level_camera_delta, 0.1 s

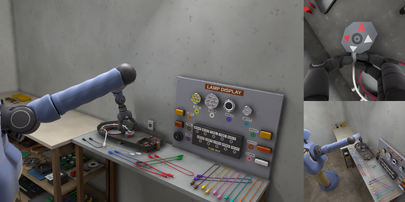R -138 792 1895, 25 96 9, -92 26 -27, 4, tips 0 -14 159, 15 13 161, -15 12 160. Base. Camera 832, 1 28 96, 100 -4 0

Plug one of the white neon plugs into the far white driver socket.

R500500502500500500496t500501500i500499500m500499500 B500500501
